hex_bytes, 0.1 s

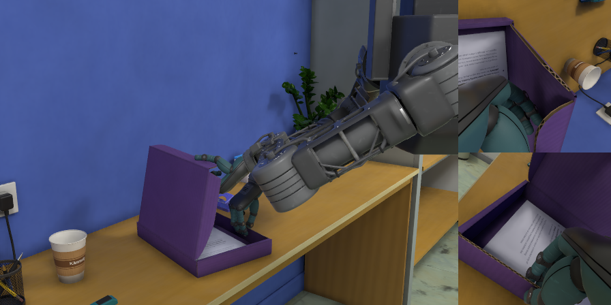R 44 590 1446, 0 100 0, -81 0 -59, 0, tips 15 40 124, 24 52 125, 7 52 125, -10 43 56. L -86 377 1328, -93 -16 34, 22 -96 15, 42, tips 16 -12 124, 24 -71 124, 6 -66 125, -10 -40 66. Base. Camera 1374, 0 24 97, 100 1 0

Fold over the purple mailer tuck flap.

800800800800800800FFF8008008008008008008008008008008008008087DB802800800800A457FF8268068008008008007F0803800800800800800800
